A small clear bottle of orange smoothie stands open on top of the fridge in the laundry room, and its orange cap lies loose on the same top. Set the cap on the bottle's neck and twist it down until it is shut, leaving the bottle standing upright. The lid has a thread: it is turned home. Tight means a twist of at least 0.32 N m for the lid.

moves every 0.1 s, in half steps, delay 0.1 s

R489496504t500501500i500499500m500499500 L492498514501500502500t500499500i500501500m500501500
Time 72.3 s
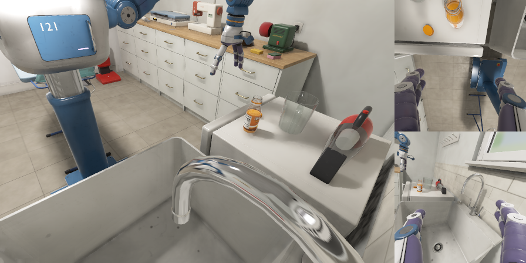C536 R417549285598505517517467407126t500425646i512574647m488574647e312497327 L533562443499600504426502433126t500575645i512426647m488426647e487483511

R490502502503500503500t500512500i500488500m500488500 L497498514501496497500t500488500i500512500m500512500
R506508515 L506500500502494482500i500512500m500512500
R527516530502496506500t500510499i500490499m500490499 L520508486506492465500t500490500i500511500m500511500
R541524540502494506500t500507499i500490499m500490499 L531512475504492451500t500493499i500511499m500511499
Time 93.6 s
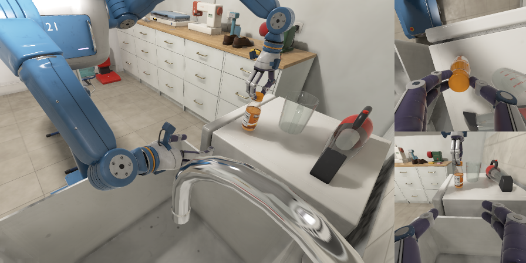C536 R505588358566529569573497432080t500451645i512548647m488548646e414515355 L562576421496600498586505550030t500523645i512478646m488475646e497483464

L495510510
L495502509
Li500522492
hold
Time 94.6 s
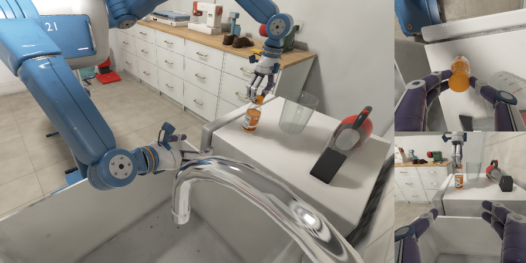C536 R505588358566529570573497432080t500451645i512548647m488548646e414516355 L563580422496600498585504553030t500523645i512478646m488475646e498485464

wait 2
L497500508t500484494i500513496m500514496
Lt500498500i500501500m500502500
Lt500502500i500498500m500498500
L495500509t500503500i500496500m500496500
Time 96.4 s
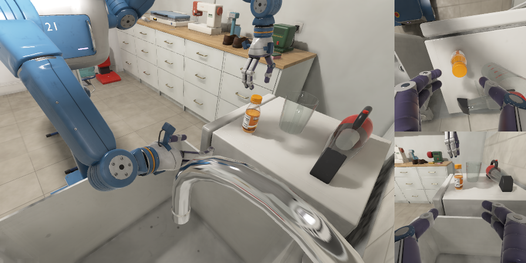C536 R505588358566529570573497432080t500451645i512548647m488548646e414516355 L558563424519598491584489554070t500544646i512458647m488457647e490472484

L461464522491500471500
L463474521493500477500
L473484519497500486500
L484494515
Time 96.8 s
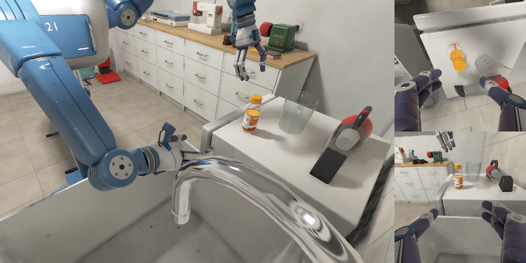C536 R505589358566529570573497432080t500451645i512548647m488548646e414516355 L553557426535593485581479554070t500544646i512457647m488457647e486473498

L492500512500500500500
hold
L494500511
hold
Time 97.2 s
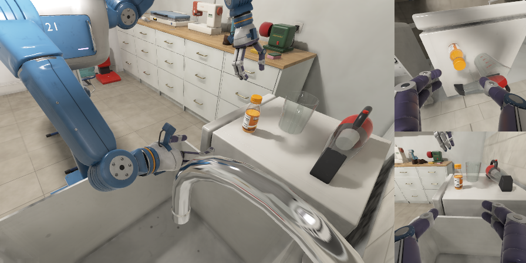C536 R505589357566529570573497432080t500451645i512548647m488548646e414516355 L553557426536592484581478554070t500544646i512457647m488457647e485474502

hold
hold
hold
hold
hold
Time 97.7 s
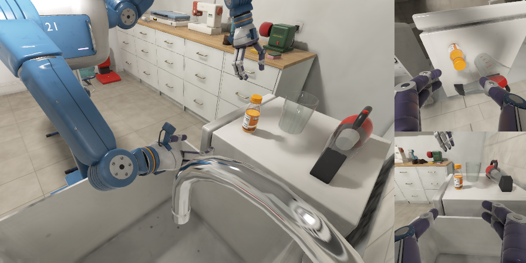C536 R505588358566529569573497432080t500451645i512548647m488548646e414516355 L553557426536592484581478554070t500544646i512457647m488457647e485474501

hold
hold
hold
hold
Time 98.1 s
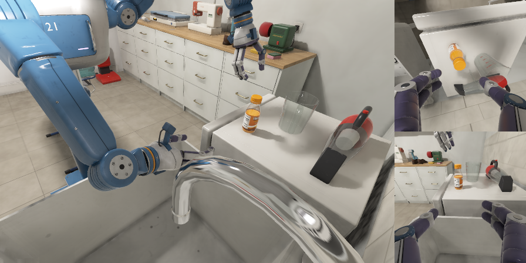C536 R505588358566529569573497432080t500451645i512548647m488548646e414516355 L553557426536592484581478554070t500544646i512457647m488457647e485474501

hold
hold
hold
hold
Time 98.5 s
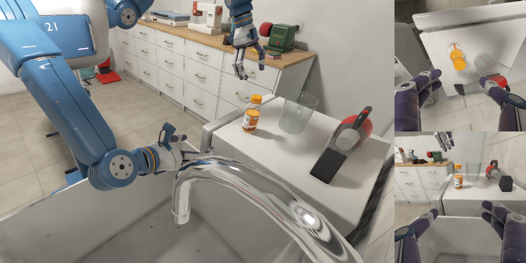C536 R505588358566529569573497432080t500451645i512548647m488548646e414516355 L553557426536592484581478554070t500544646i512457647m488457647e485474501

done
